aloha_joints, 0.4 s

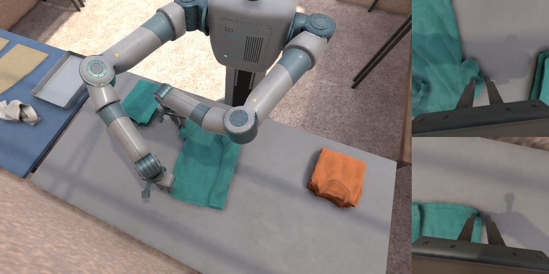R joints 97 26 -122 84 97 -55 56, 702 -165 33, 11 7 -99, 0 -100 -7, 30. L joints 84 -17 -103 91 87 -82 109, 383 -222 32, -3 7 -100, 0 -100 -7, 30. Torso joints 695. Base. Camera 793 110 979, -37 -18 -91, -32 95 -6
[1.464, -0.297, -1.799, 1.594, 1.513, -1.432, 1.905, 0.23, 1.699, 0.459, -2.131, 1.472, 1.695, -0.963, 0.969, 0.24, 0.695, 0.000, 0.000, 0.000]

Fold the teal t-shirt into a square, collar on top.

[1.441, -0.297, -1.819, 1.584, 1.492, -1.418, 1.901, 0.23, 1.676, 0.452, -2.135, 1.467, 1.676, -0.947, 0.981, 0.24, 0.695, 0.000, 0.000, 0.000]
